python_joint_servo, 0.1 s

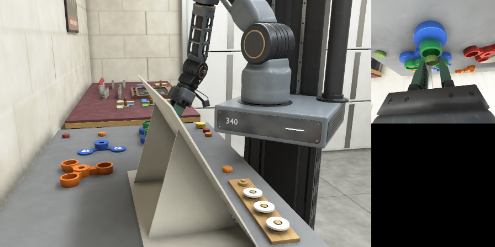R joints 111 37 129 76 31 26, 20 -357 83, 43 -25 -86, 49 87 -1, 27. Torso joints 594. Base. Camera 1015 325 360, -82 -52 -25, -53 85 -1
arm.servo_j([1.945, 0.653, 2.254, 1.323, 0.539, 0.452])
arm.gripper.move(0.027)
torso.move(0.594)
base.move(0.000, 0.000, 0.000)

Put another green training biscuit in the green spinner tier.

arm.servo_j([1.946, 0.694, 2.243, 1.373, 0.533, 0.394])
arm.gripper.move(0.025)
